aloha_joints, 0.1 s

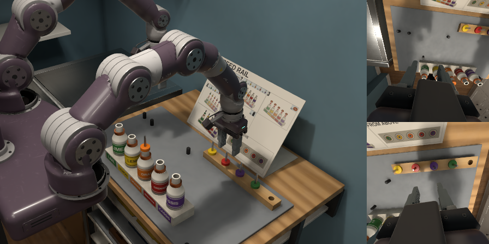R joints -5 56 17 64 0 39 -1, 582 -145 1006, 7 1 -100, 9 -100 0, 47. L joints -5 34 11 87 0 47 0, 512 150 1133, 0 0 -100, -8 -100 0, 53. Torso joints 874. Base. Camera -188 -831 1806, 53 63 -57, 78 -62 4
[-0.085, 0.601, 0.193, 1.516, -0.001, 0.829, 0.008, 0.56, -0.085, 0.970, 0.291, 1.121, 0.001, 0.684, -0.009, 0.50, 0.874, 0.000, 0.000, 0.000]

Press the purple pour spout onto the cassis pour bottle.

[-0.085, 0.601, 0.193, 1.516, -0.001, 0.830, 0.008, 0.56, -0.048, 1.146, 0.220, 0.943, -0.008, 0.744, 0.002, 0.50, 0.874, 0.000, 0.000, 0.000]
